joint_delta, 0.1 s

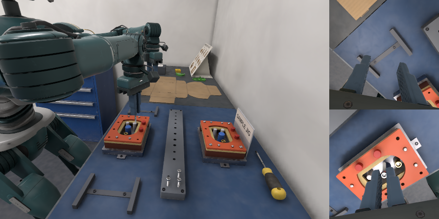R joints 97 22 -91 106 -83 90 -72, 394 -33 943, 0 0 -100, -40 -92 0, 9. L joints 102 64 -90 113 -81 98 -93, 407 284 976, 0 0 -100, 60 -80 0, 42. Torso joints 336. Base. Camera 519 -551 1202, -5 90 -43, 100 7 4

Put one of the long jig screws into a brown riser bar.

R499428508507504496527491 L500501500500500500499500 B500500500
